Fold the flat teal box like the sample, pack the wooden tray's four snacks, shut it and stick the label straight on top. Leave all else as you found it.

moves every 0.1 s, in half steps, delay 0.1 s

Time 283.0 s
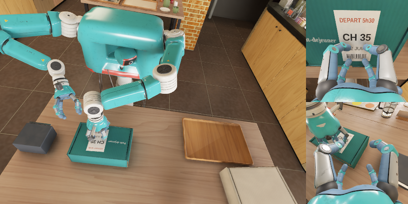C549 R426656354540552424423564503079t500454623i546500623m500546623r454500623e341597410 L457674343500600499428499431043t500528623i528500622m500472623r472500623e524605369

L514458498t500505500i506500501m500495500r495500500
R502496502500498500500 L542450485i505500500
R502496502 L564454479t500508500i508500500m500492500r492500500
L570456475t500506500m500494500r493500500
L568458475t500507500i507500500m500493500r493500500
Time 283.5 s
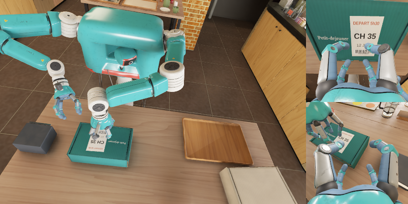C549 R426656353540552425423564503079t500454623i546500623m500546623r454500623e341597410 L465666340500600500428500431053t500533623i533500623m500467623r468500623e532600368

L568458477t500506500i506500500m500493500r493500500
L568456477t500507500i507500500m500493500r493500500
L568458477t500507500i508500500m500492500r492500500
L554466483
L528482492
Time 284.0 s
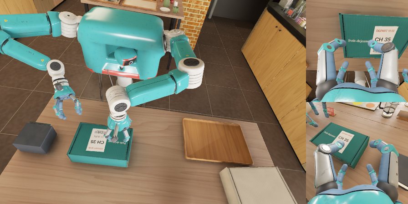C549 R426656353541552425423564503079t500454623i546500623m500546623r454500623e341597410 L483655334500600500428500431072t500543623i542500623m500458623r458500623e547594368

L508492500
hold
L500498502
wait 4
R500496504
hold
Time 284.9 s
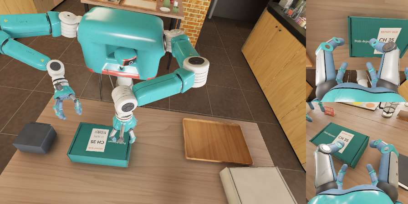C549 R426656353540552425423564503079t500454623i546500623m500546623r454500623e341597410 L487653332500600500428500431079t500546623i546500623m500454623r454500623e550593369

hold
hold
R488484492t500497500i504500500m500504500r496500500 L528486506t500504500i503500500m500496500r496500500
R474472482t500496500 L554474511i504500500
R468464478t500494500i507500500m500507500r493500500 L566470513t500506500i506500500m500494500r494500500
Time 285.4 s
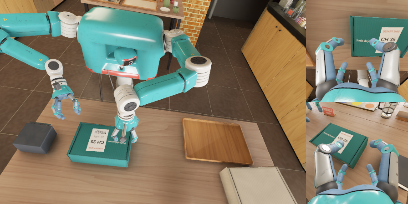C549 R423653351540552425423564503083t500452623i548500623m500548623r452500623e340594413 L493650333500600500428500431083t500549623i548500623m500452623r452500623e556591370

R468466480t500497500i504500500m500504500r496500500 L564472513t500503500i504500500m500496500r496500500
R466466479t500494500i507500500m500507500r493500500 L564472511t500506500i507500500m500493500r493500500e560478523
R466466477t500497500i503500500m500503500r497500500 L564472511t500503500i503500500m500497500r496500500
R468466478t500493500i507500500m500507500r493500500 L564470513t500507500i507500500m500493500r493500500
R470468480 L560472513498500500500
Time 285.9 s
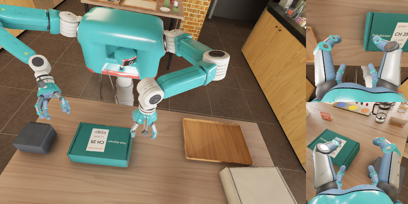C549 R415645346541552425423564503095t500446623i554500623m500554623r446500623e337588419 L508644336500600500428500431095t500554623i554500624m500446623r445500623e569587374

R482480488 L536482507
Rt500498500 L512492502t500502500
R498498500
Rr499500500
hold
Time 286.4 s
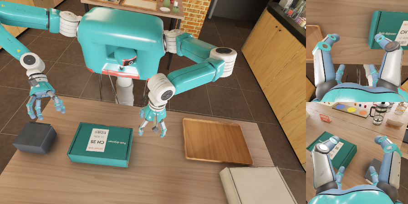C549 R412642343541552425423564503105t500441623i559500623m500559623r441500623e337584422 L515641337500600500428500431105t500559623i559500624m500441623r441500623e576585378

hold
L500498502
hold
hold
hold
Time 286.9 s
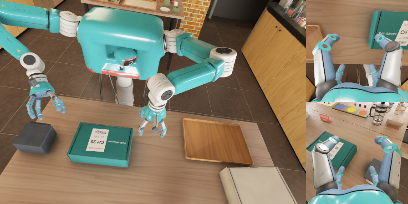C549 R412642343541552425423564503105t500441623i559500623m500559623r441500623e337584422 L515642337500600500428500431105t500559623i559500624m500441623r441500623e576585378

hold
hold
hold
hold
hold
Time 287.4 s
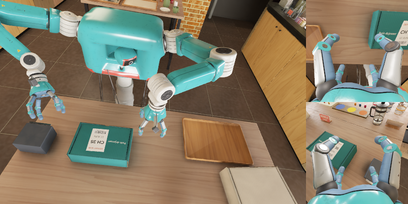C549 R412642343541552425423564503105t500441623i559500623m500559623r441500623e337584422 L515642337500600500428500431105t500559623i559500624m500441623r441500623e576585378

done
